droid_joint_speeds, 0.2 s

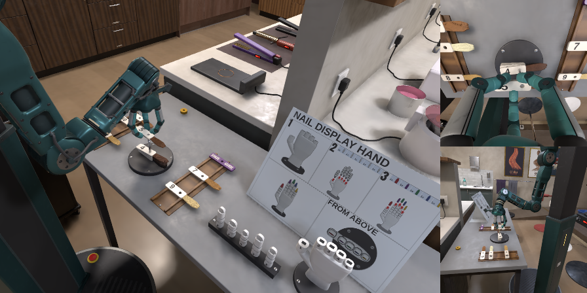R joints -61 2 116 32 -92 132, 188 322 116, 0 0 -100, 47 -88 0, 22, tips 0 -14 153, 13 8 153, -24 14 154. Torso joints 782. Base. Camera 495 -368 701, -8 75 -66, 98 17 8

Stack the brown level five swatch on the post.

[0.01, -0.01, -0.04, 0.04, 0.00, -0.10, 0.95, 0.000, 0.000, 0.000, 0.000, 0.000, 0.000, 0.000, 0.000, 0.000, 0.000, 0.000, 0.000, 0.00]
